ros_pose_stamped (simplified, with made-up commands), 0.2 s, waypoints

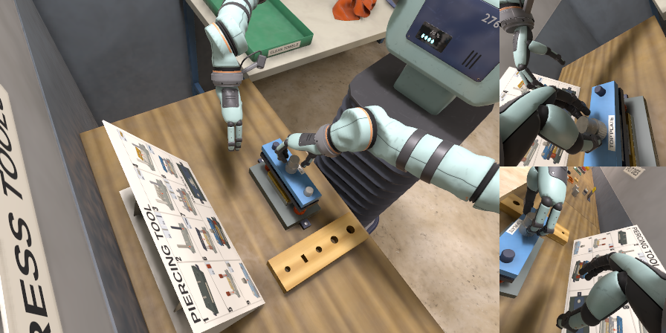R 490 -208 187, 0 1 -100, 59 81 0, 65, tips 13 0 104, 20 78 105, 5 79 105. L 412 -75 158, 0 2 -100, -47 88 2, 31, tips 13 -17 105, 20 -61 105, 6 -61 105. Base. Camera 784 114 741, -40 -35 -85, -75 66 9
right_pose: {position: {x: 0.4904, y: -0.2077, z: 0.1866}, orientation: {x: -0.308, y: -0.951, z: -0.003, w: 0.000}}
right_gripper: {position: 0.0653}
right_thumb: {thumb_x: 0.0129, thumb_y: 0.0004, thumb_z: 0.1041}
right_index: {index_x: 0.0201, index_y: 0.0780, index_z: 0.1054}
right_middle: {middle_x: 0.0052, middle_y: 0.0787, middle_z: 0.1048}
left_pose: {position: {x: 0.4117, y: -0.0748, z: 0.1581}, orientation: {x: -0.241, y: 0.970, z: 0.011, w: 0.001}}
left_gripper: {position: 0.0315}
left_thumb: {thumb_x: 0.0129, thumb_y: -0.0170, thumb_z: 0.1047}
left_index: {index_x: 0.0202, index_y: -0.0612, index_z: 0.1055}
left_middle: {middle_x: 0.0055, middle_y: -0.0609, middle_z: 0.1048}
base: {forward: 0.0000, left: 0.0000, turn_left: 0.000}

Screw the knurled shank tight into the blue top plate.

right_pose: {position: {x: 0.4905, y: -0.2068, z: 0.1866}, orientation: {x: -0.308, y: -0.951, z: -0.002, w: 0.000}}
right_gripper: {position: 0.0648}
right_index: {index_x: 0.0202, index_y: 0.0786, index_z: 0.1054}
right_middle: {middle_x: 0.0052, middle_y: 0.0792, middle_z: 0.1048}
left_pose: {position: {x: 0.4125, y: -0.0745, z: 0.1594}, orientation: {x: -0.453, y: 0.891, z: 0.007, w: 0.002}}
left_gripper: {position: 0.0314}
left_thumb: {thumb_x: 0.0127, thumb_y: -0.0171, thumb_z: 0.1047}
left_index: {index_x: 0.0202, index_y: -0.0613, index_z: 0.1055}
left_middle: {middle_x: 0.0055, middle_y: -0.0610, middle_z: 0.1047}
base: {forward: 0.0001, left: -0.0001, turn_left: 0.000}
